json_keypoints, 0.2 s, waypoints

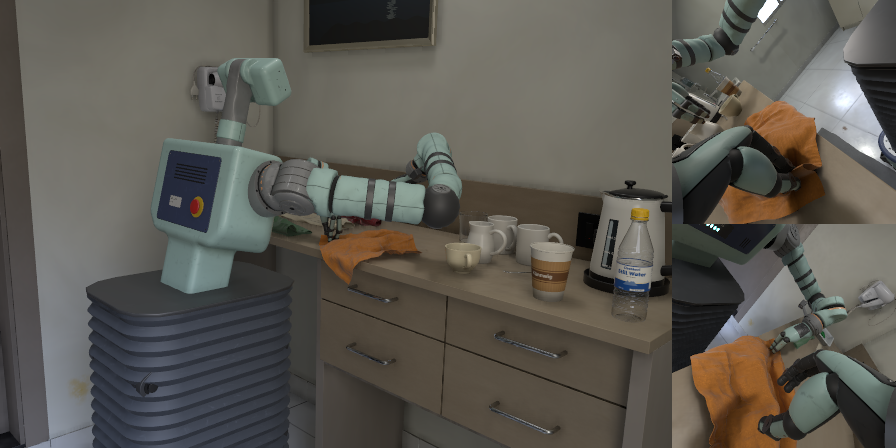R 481 -189 955, 0 6 -100, -13 99 6, 40, tips 12 13 105, 17 65 105, 4 65 105. L 427 0 860, 0 0 -100, 10 100 0, 0, tips 12 -31 106, 17 -41 105, 3 -41 106. Base. Camera -782 -1291 1259, 68 71 -20, 73 -69 2
{"right": {"points": [481.1, -195.7, 1075.2, 484.9, -218.6, 953.7, 477.3, -159.0, 957.1], "thumb": [12.1, 12.5, 104.9], "index": [17.3, 65.3, 105.4], "middle": [3.8, 65.4, 105.0]}, "left": {"points": [427.0, 0.0, 980.0, 428.4, 10.0, 860.0, 426.5, -9.9, 859.9], "thumb": [11.9, -31.0, 105.5], "index": [16.8, -41.4, 105.2], "middle": [3.0, -40.8, 105.7]}, "base": [0.0, 0.0, 0.000]}

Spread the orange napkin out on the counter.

{"right": {"points": [480.0, -174.7, 1068.5, 484.1, -199.4, 947.4, 474.4, -140.0, 949.9], "thumb": [12.2, 12.4, 104.9], "index": [17.3, 65.3, 105.3]}, "left": {"points": [428.6, 22.4, 979.3, 429.9, 33.0, 859.3, 427.9, 12.7, 859.3], "thumb": [14.2, -50.6, 98.3], "index": [16.4, -29.7, 100.3], "middle": [3.9, -34.9, 102.7]}, "base": [0.0, -0.1, 0.000]}
